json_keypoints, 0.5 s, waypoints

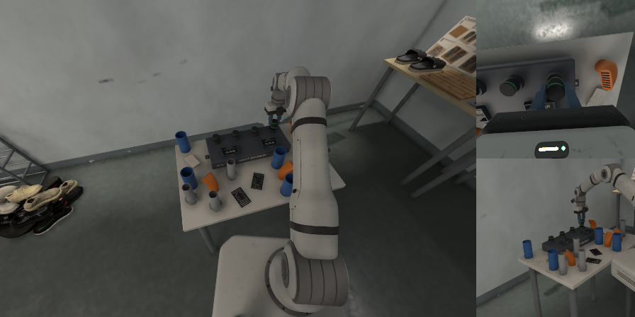R 756 12 112, -1 0 -100, 31 -95 0, 33. Base. Camera -1 155 753, 62 4 -79, 6 -100 0
{"arm": {"points": [756.7, 12.0, 232.3, 747.3, 37.0, 112.3, 764.0, -13.7, 112.3]}, "base": [0.0, 0.0, 0.000]}

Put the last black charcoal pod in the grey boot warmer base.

{"arm": {"points": [757.9, 12.4, 228.7, 750.4, 33.2, 108.7, 764.5, -8.8, 108.7]}, "base": [1.1, 0.0, 0.000]}
